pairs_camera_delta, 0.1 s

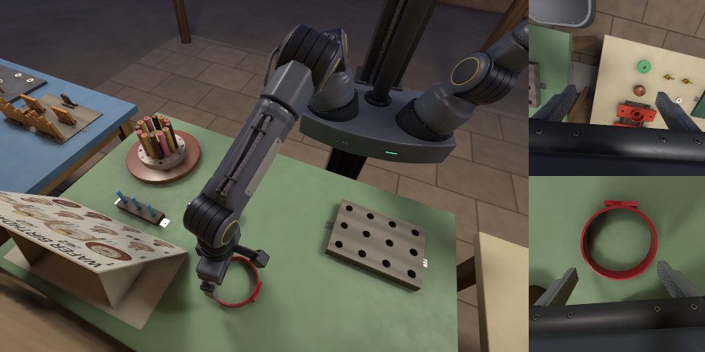R -91 211 591, -3 63 78, -30 74 -61, 110. L 707 33 505, -3 62 78, 96 24 -15, 110. Base. Camera 659, 3 -62 -78

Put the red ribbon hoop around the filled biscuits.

R: position x=-6 y=+7 z=+6 | L: rotation rx=-0.1 ry=+0.0 rz=+0.0 | base forward=+0 left=+0 turn_left=+0.0
